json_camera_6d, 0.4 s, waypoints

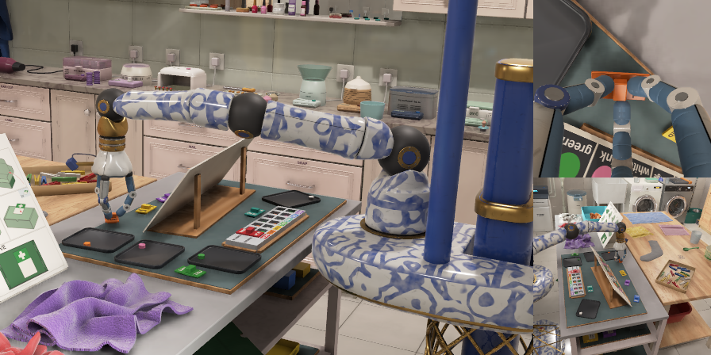R -362 78 1791, -6 96 27, 20 -25 95, 17, tips 0 -17 147, 12 7 147, -15 9 147. Base. Camera 608, 4 -96 -26
{"arm": {"position": [-0.362, 0.078, 1.791], "rotation": [-0.977, -0.114, 0.179, 0.203, -0.248, 0.947], "gripper": 0.017, "thumb": [0.000, -0.017, 0.147], "index": [0.012, 0.007, 0.147], "middle": [-0.015, 0.009, 0.147]}, "base": [0.000, 0.000, 0.000]}

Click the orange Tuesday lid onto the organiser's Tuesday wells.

{"arm": {"position": [-0.324, 0.069, 1.712], "rotation": [-0.997, -0.066, 0.037, 0.053, -0.253, 0.966], "gripper": 0.000, "thumb": [0.000, 0.003, 0.136], "index": [-0.009, -0.006, 0.132], "middle": [0.008, -0.004, 0.133]}, "base": [0.000, 0.000, 0.000]}
